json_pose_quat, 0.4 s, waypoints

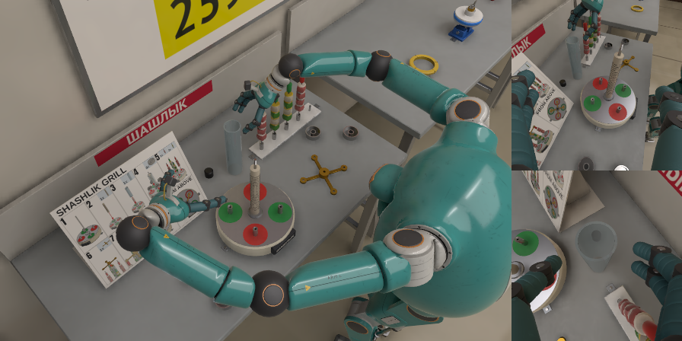R 645 -43 256, 44 45 -78, 72 -69 1, 78, tips 0 -48 145, 12 47 147, -12 47 147. L 545 334 408, 6 -88 -47, -100 -7 0, 126, tips 0 75 145, 12 -74 147, -12 -74 147. Base. Camera 91 804 1334, 31 -51 -80, -86 -51 0
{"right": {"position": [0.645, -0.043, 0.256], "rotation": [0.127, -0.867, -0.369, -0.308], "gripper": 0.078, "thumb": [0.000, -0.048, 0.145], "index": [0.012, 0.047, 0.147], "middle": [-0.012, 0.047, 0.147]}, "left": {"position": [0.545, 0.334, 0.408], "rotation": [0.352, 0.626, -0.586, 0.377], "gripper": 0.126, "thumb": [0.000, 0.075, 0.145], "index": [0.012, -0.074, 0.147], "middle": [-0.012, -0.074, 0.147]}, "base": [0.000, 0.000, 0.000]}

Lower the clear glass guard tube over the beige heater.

{"right": {"position": [0.664, -0.022, 0.220], "rotation": [0.130, -0.868, -0.367, -0.309], "gripper": 0.070, "thumb": [0.000, -0.043, 0.145], "index": [0.012, 0.042, 0.147], "middle": [-0.012, 0.043, 0.147]}, "left": {"position": [0.545, 0.334, 0.407]}}
